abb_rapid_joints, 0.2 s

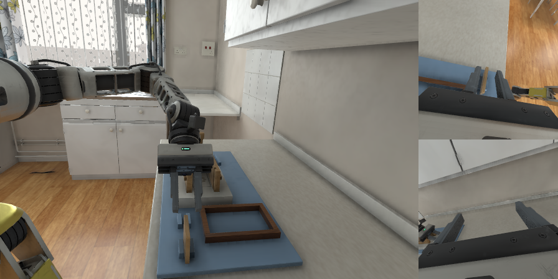R joints 1 52 64 121 -84 76 -9, 364 -437 376, 94 33 -7, 33 -94 -3, 110. L joints 96 48 -106 111 -67 31 -30, 448 37 115, 17 -75 -64, -97 -23 0, 31. Torso joints 427. Base. Camera 505 -344 370, -5 95 -31, 100 7 5
T_ROB_R: MoveAbsJ [0.8,51.7,64.2,121.3,-84.4,75.6,-9.5], vmax, fine, tool0;
T_ROB_R: g_MoveTo 110.0;
T_ROB_L: MoveAbsJ [96.0,48.1,-106.4,110.5,-67.2,30.6,-30.0], vmax, fine, tool0;
T_ROB_L: g_MoveTo 31.1;
Set_torso [427.4];
Set_base [0.0,0.0,0.0];

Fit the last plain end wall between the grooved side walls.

T_ROB_L: MoveAbsJ [93.5,47.1,-107.4,109.6,-68.9,28.4,-30.6], vmax, fine, tool0;
